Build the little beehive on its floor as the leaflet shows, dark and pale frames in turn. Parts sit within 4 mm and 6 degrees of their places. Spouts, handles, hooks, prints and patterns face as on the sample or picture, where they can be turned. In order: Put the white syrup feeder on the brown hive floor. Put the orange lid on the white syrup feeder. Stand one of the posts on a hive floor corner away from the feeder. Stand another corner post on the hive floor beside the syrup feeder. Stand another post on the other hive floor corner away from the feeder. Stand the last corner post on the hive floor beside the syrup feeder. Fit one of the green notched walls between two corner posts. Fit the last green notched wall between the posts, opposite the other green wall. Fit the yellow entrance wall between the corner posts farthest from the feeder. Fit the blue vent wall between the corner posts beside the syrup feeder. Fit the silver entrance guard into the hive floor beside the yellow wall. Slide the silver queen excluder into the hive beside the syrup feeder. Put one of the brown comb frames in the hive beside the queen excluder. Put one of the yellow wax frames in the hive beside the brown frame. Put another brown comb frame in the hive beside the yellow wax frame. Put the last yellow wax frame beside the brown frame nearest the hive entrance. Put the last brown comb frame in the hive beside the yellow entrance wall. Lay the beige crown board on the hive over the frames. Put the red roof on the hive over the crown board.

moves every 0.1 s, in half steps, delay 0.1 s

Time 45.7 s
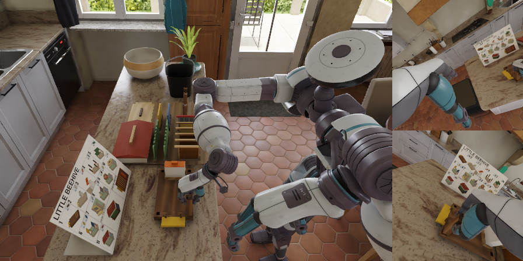C542 R493722399497600499400497501005t522540652i525575654m509556578e509666514 L536620314500600500599500513119t521514652i530370654m506370654e633649294

R500538500
R500534500
R501532499
R499526499e499504499
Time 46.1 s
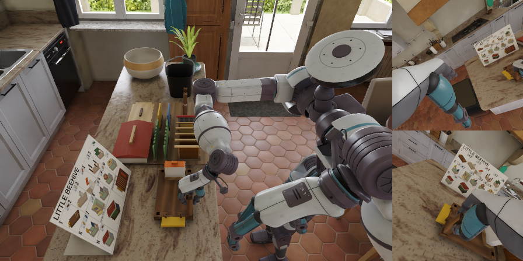C542 R493724399497600498400497501005t521541652i526575654m509557578e509667514 L537620315500600500599500513119t521514652i530370654m506370654e633649294

R499520499
R500512497
R500508497
R500506497
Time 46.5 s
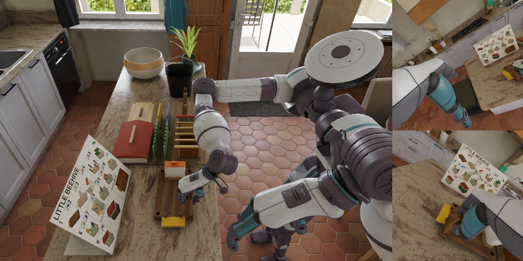C542 R493724399497600499400497501005t521541652i526575654m509556578e509666514 L536620314500600500599500513119t521514652i530370654m506370654e633650294

hold
hold
hold
Rt503527490i503472488
R499504499t501509497i501490497
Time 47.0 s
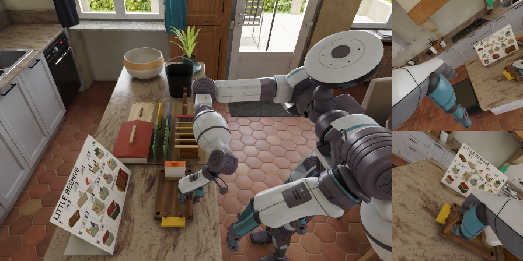C542 R493724399497600499400497501005t521540652i526575654m509556578e509666514 L536619314500600500599500513119t521514652i530370654m506370654e633650294

Rt501500500i501500500
Rt501500500i501501500
Rt501500500
Ri500500499
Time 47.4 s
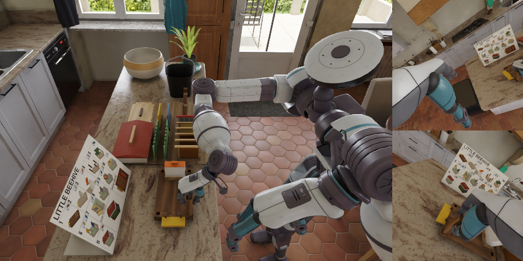C542 R493724399498600499400498501009t520538652i525578655m509556578e509666514 L536620314500600500599500513119t521514652i530370654m506370654e633650294

R501502499t500498500i500502500
R501500499t500493500i499507500m500498504
R500496500t501491500i498509500m500500507
R500490500t501494500i498506500m500499509
R500482500t500498501m500499511
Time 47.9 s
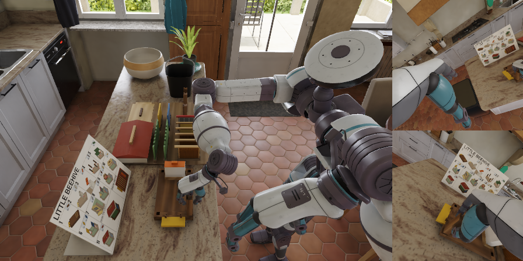C542 R493723399498600499400498501020t521530652i524586654m509555583e509666514 L536620314500600500599500513119t521514652i530370654m506370654e633650294

R500476500t500500501i499500500m500500507
R500468500m500500504
R500464500e500474500
R500456503
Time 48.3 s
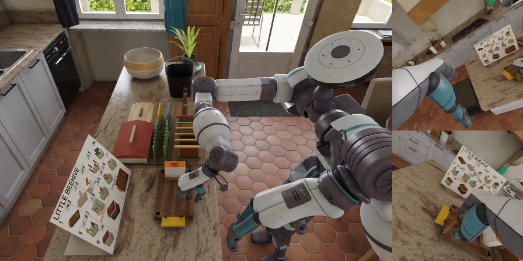C542 R493718399498600499400498501021t521529653i523587654m509555592e509664514 L536620314500600500599500513119t521514652i530370654m506370654e633650294

R498454510
R499462531m500500501
R496472558
R495482586e504488584
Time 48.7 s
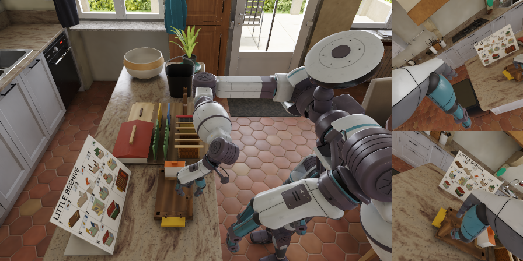C542 R493710401498600499400498500021t521529653i523587654m509554592e509659517 L536620314500600500599500513119t521514652i530370654m506370654e633649294

R493488604t500501500e509490604
R494492614t501503500i500499500e515494614
R494496617t501508498i501494499m500500498e521500617
R495498616t500501500i500499500m499500500e526500617
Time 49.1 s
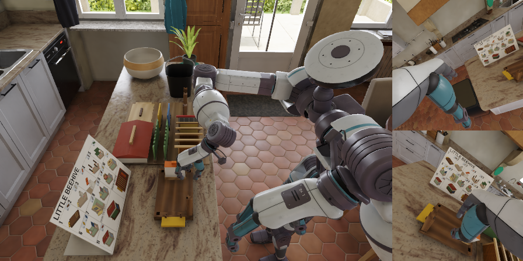C542 R492707421497600499400497501019t521531653i523587654m509554593e510657537 L536620314500600500599500513119t521514652i530370654m506370654e633650294

R494500614t500498500e534502616
R493498613501500499500m500500501e541502615
R493500616e548502614
R494502617t500499500e553504614
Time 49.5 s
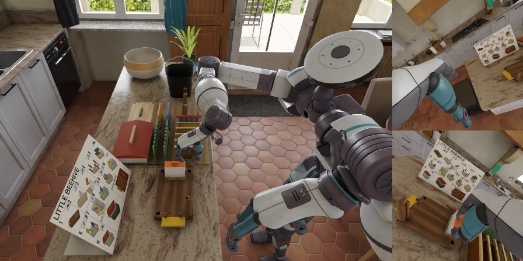C542 R491706445497600499400497500018t522532653i523585654m508554593e517657561 L536619314500600500599500513119t521514652i530370654m506370654e633650294

R494500617500500497500e561502613
R494500614e568502609
R494500614e574502606
R494500614e579502601
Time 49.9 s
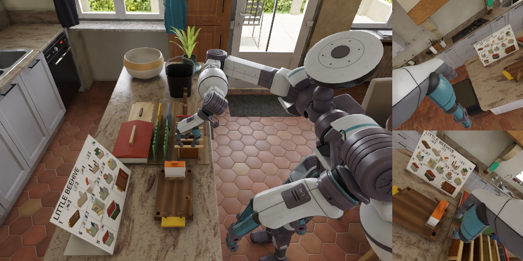C542 R489706471498600499400498500019t522531653i523585654m509554593e533658590 L536620314500600500599500513119t521514652i530370654m506370654e633649294

R495502616e584506597
R493498616e590502591
R494500614e593504586
R494500614e595504576
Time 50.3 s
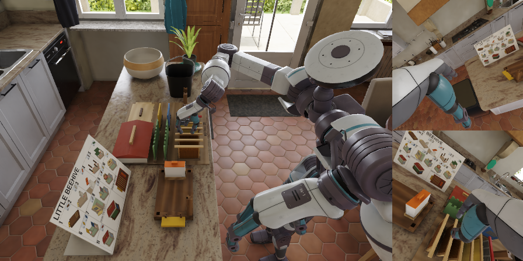C542 R488706492499600499400499500019t522531653i523585654m509554593e546659605 L536620314500600500599500513119t521514652i530370654m506370654e633650294

R494500614501498499500e599502575
R494500614e599502566
R495500616e598500556
R493498616
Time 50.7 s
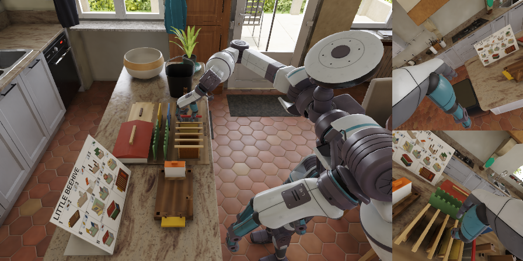C542 R487706516499600500400499499019t522531653i523585654m509554593e566659620 L536620314500600500599500513119t521514652i530370654m506370654e633650294

R494500617
R494502614
R494498614
R494498614
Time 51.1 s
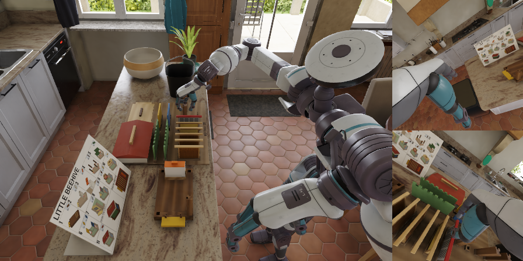C542 R485706540499600500400499499019t522531653i523585654m509554593e585660629 L536620314500600500599500513119t521514652i530370654m506370654e634649294

R495500616
R494502614
R494502614500500500500
R493504616
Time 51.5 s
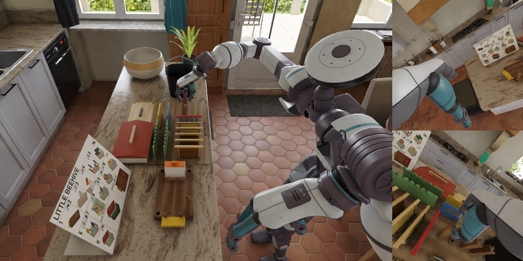C542 R484706563499600500400499499019t522531653i523585654m509554593e602660634 L536620314500600500599500513119t521514652i530370654m506370654e634649294

R494508612e549502509
R495516597e539504507
R495520578e528506507
R495520548500500500500
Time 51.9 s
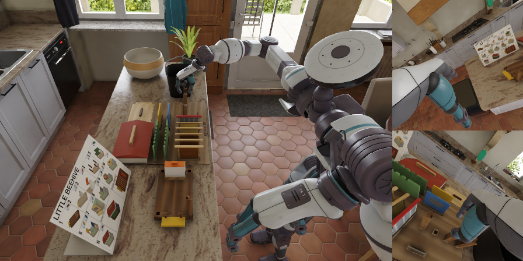C542 R482708587500600500400500499019t522531653i523585654m509554593e614660637 L536620314500600500599500513119t521514652i530370654m506370654e633650294

R501524521
R501518504
hold
hold
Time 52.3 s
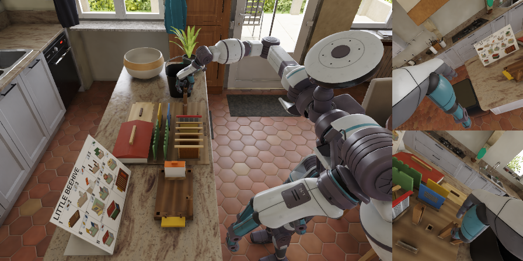C542 R482712592500600499400500499019t522531653i523585654m509554593e615660637 L536620314500600500599500513119t521514652i530370654m506370654e633650294

hold
R501512501
R503526503t500501500
R503544500t500504500i500497500
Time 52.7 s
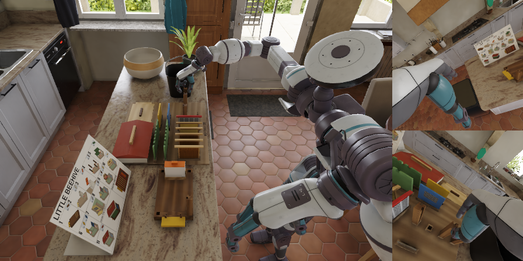C542 R482713592500600500400500499019t522531653i523585654m509554593e615660637 L536620314500600500599500513119t521514652i530370654m506370654e633650294

R501552499
R500546500t500504500i500496500
R500530500t499503500i500496500
R500516500t499503500
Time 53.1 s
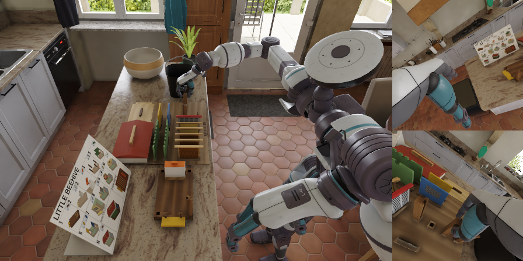C542 R483722592500600500400500499013t522535653i523582654m509554593e615660637 L536620314500600500599500513119t521514652i530370654m506370654e633650294

R500508500501500501500t500503500i501496500
Rt500503500i500496500
Rt500499500
Rt501504499i501496499m500500499
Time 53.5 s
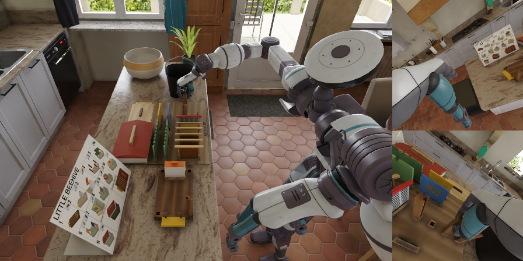C542 R482724592500600500400500499009t521537653i523579655m509554593e615660637 L536620314500600500599500513119t521514652i530370654m506370654e633650294

Rt501511497i501491497m500499496
R500498500t502516496i502487496
R500490500m500500496
R500478500t501515496i502487496m500500496
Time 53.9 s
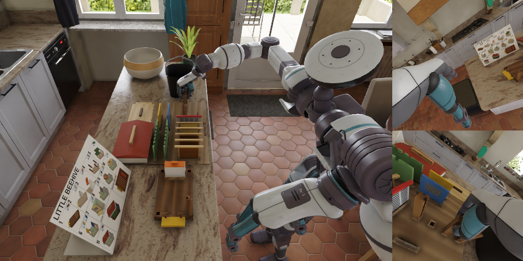C542 R482724592500600500400500499006t522539653i524577654m509554589e615660637 L536620314500600500599500513119t521514652i530370654m506370654e633650294

R500464500t500509498i501491498m500500496
R501454499t501506499i501494499m500500496
R500434494m500500496
R500418492t501509498i501492498m500500496
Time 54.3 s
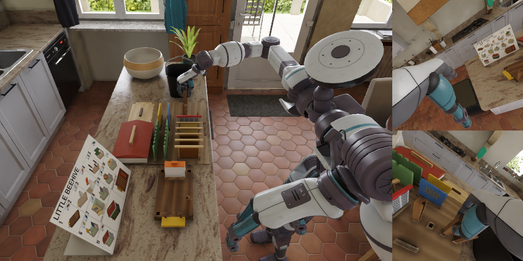C542 R482717592499600500400499499006t521539653i523577655m509554585e615660637 L536620314500600500599500513119t521514652i530370654m506370654e633650294

R501408483500496500500t501511497i501490497m500500496
R501410475499490499500t502512496i502488496m500501497
R501420463500484500500t502514496i502487496
R502430455501480499500t502515495i502485495m500501499
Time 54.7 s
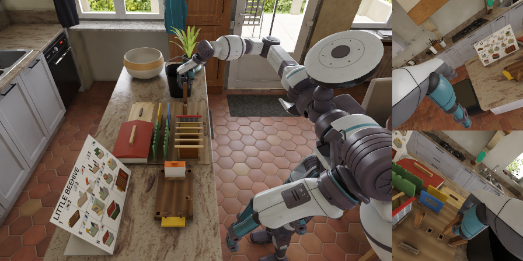C542 R483700589499600500400499496006t521539653i524577655m509554580e614659637 L536620314500600500599500513119t521514652i530370654m506370654e633650294

R504442445501476499500t502516495m500501499
R504452436500474500500
R504466428500472500500t502513496i502487496
R505476422499472499500t502511497i502489497
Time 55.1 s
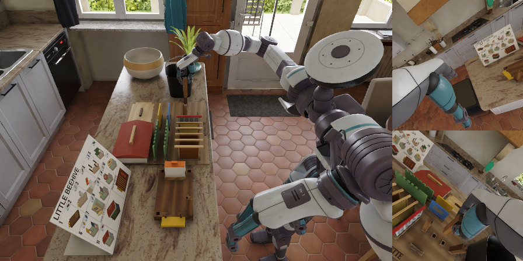C542 R484687578499600500402499480006t521540653i524577654m509556579e608658636 L536620314500600500599500513119t521514652i530370654m506370654e633650294

R505488414499470499500t501510497i501491497
R507498407499468501500t501508498i501493498
R506504397499464501500t501506499i501494499
R507510390497462500500t501507498i501493498e444494486
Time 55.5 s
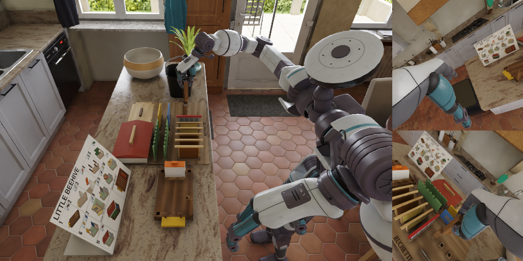C542 R485684561499600500408499460007t521539653i523577654m509556579e600658634 L536620314500600500599500513119t521514652i530370654m506370654e633650294

R506512386499462499500i501493498e437492482
R506512386499462501500t501508498i501492497e437492479
R507514384499460501500t502510497i502490497e430498475
R509512386497460500500t501508498i501492498e426498470
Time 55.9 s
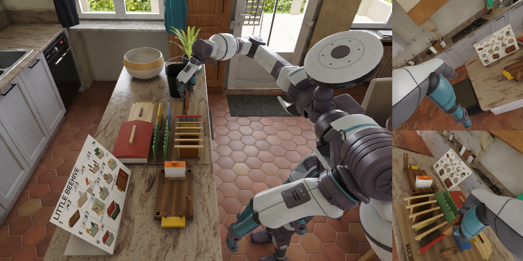C542 R486687538499600500423499437007t521539653i524577654m509556579e588657630 L536620314500600500599500513119t521514652i530370654m506370654e633650294

R509514386499460499500t501510498i501491498e423496467
R506512386497462500500t502512497i502489497
R506512386499462501500t502514496i502487496
R507516387499462501500t502515496i502485495
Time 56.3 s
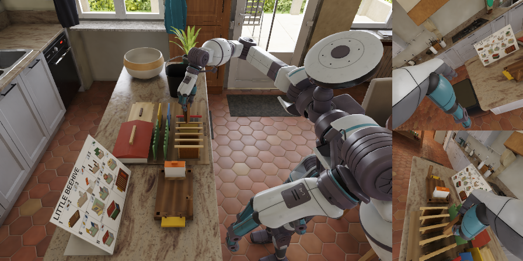C542 R488689514499600499443498418007t521539653i524577655m509556579e572656623 L536619314500600500599500513119t521514652i530370654m506370654e633649294

R507512384497460500500t502513497i502487496
R506514386497460500500t502511497i502489497e413502438
R507520387499460499500t501506499i501494499e415504434
R507526390500462500500t501507498i500493498e418508429
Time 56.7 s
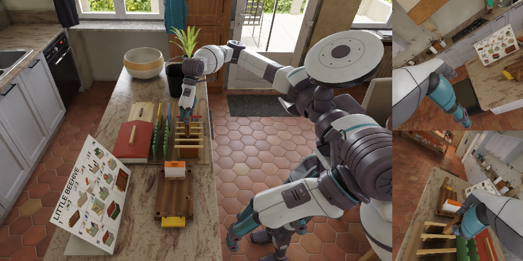C542 R490692491499600498468498405007t521539653i524577654m509556579e554658612 L536620314500600500599500513119t521514652i530370654m506370654e633650294

R507532396499466501500t501506498i500493498e426516429
R507542407497468500500t501508498i501491498e436522434
R506552424497476500500t502510497i502490497
R504558439499484501500t502512497i502488497
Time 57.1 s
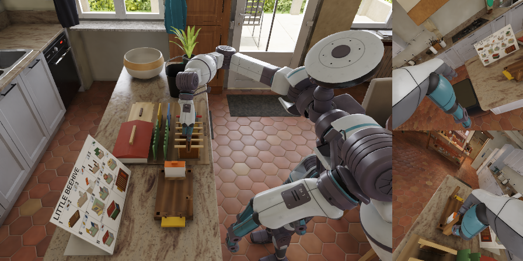C542 R491699469499600498493498400007t521539653i523577655m509556579e539660597 L536620314500600500599500513119t521514652i530370654m506370654e633649294

R503564456499492501500t502514496i502487496
R504566472t502515495i502485495
R503554486t502513496i502487496e496520493
R502534496t502515496i502485495e499508499
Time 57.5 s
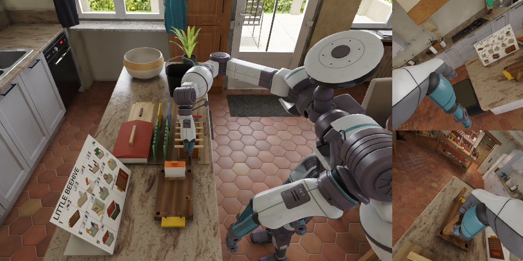C542 R492711459500600497501497400006t522539653i524577654m509556579e533667590 L536620314500600500599500513119t521514652i530370654m506370654e633650294

R500516500t502513497i502487496
Rt501508498i501493498
Rt501506499i501495499
hold
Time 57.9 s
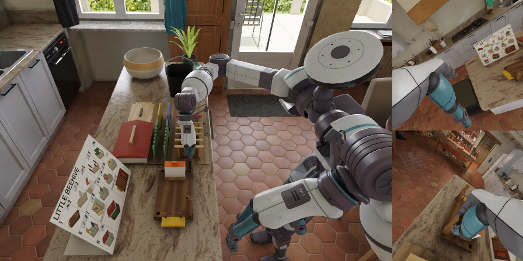C542 R492716459499600497501497400007t521539653i524577654m509556579e533668590 L536620314500600500599500513119t521514652i530370654m506370654e633650294

Ri501494498
R500502500500504500500
R499504499499506499500
R500508500
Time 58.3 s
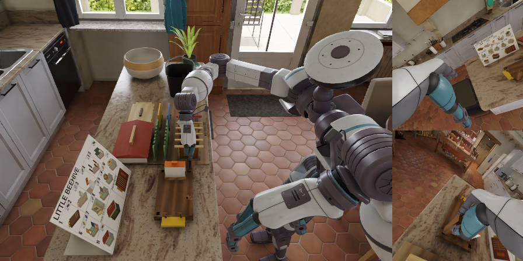C542 R492716459499600497500497400008t521539653i524577654m509556579e533668590 L536620314500600500599500513119t521514652i530370654m506370654e633650294

R500508500
R500510500
R500510500
R500510500
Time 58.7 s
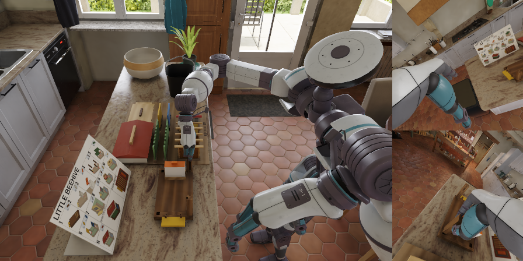C542 R492718459500600496498496400008t521539653i524577654m509556579e533669590 L536620314500600500599500513119t521514652i530370654m506370654e633650294

R501510499t501508498i500493499
R500510500t502510497i501491498
R500508500t502511497i502489497
Rt502512496i502487496
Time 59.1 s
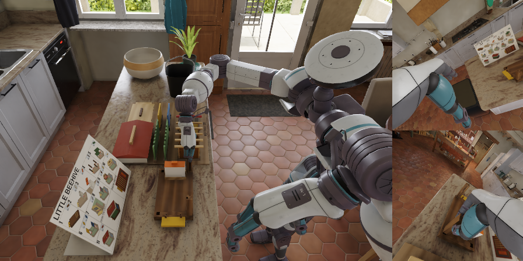C542 R492719459500600496498496400007t522539653i523577655m509556579e533670590 L536620314500600500599500513119t521514652i530370654m506370654e633650294

Rt501514496i502486496
R500506500t502520494i503481494m500500501
R500510500501500499500t504531488i506470487
R501516501t505536485i507465484
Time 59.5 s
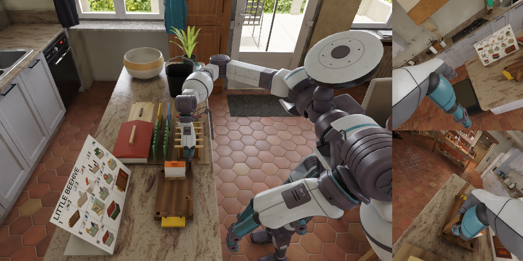C542 R492719458500600496498496400006t522540652i524576654m509556579e533670590 L536620314500600500599500513119t521514652i530370654m506370654e633650294

R501522501t505536485
R501528501m500500499
R501534501
R501538501t505536485
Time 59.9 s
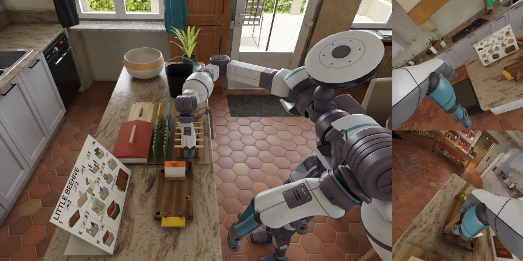C542 R493720458500600496498496400005t521540653i524575654m509556578e534670590 L537620314500600500599500513119t521514652i530370654m506370654e633650294

R499542501
R499546501
R499550501
R499556501
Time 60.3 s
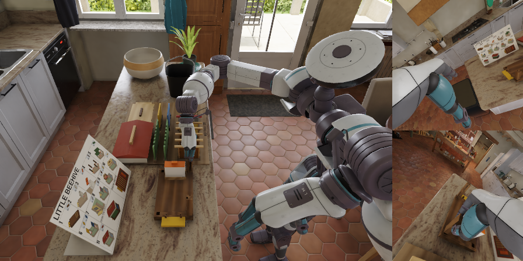C542 R493721459500600496498496400007t522537653i524572653m509557576e534671590 L537620314500600500599500513119t521514652i530370654m506370654e633650294

hold
hold
R492512500
R496502501e501490501
